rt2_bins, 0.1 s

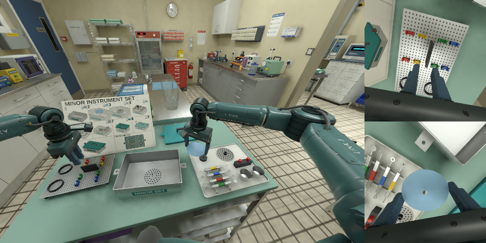R 490 -170 103, 1 0 -100, 68 73 0, 87. L 533 328 106, 1 0 -100, -100 -5 -1, 24. Base. Camera 116 -20 517, 81 -18 -56, -22 -98 0

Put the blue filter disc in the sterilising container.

0 125 146 129 128 128 119 53 128 128 128 128 128 128 200 128 128 128
